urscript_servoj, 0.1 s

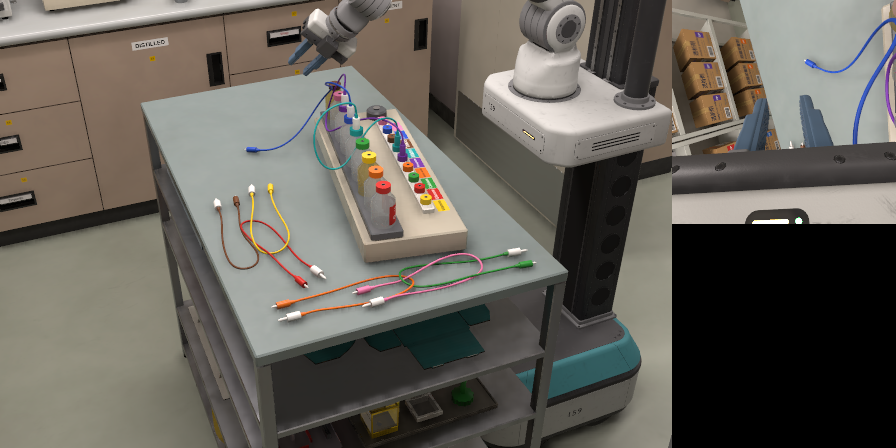R joints -2 19 117 -74 32 -2, 625 -90 235, 51 -48 -71, -72 21 -66, 30. Torso joints 578. Base. Camera 1173 1487 924, -30 -78 -55, -92 38 -3
servoj([-0.0400, 0.3349, 2.0387, -1.2982, 0.5514, -0.0405])
rq_move(186)
set_torso([0.578])
set_base([0.000, 0.000, 0.0000])

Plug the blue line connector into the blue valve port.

servoj([0.0187, 0.4191, 1.9540, -1.1636, 0.4952, -0.4609])
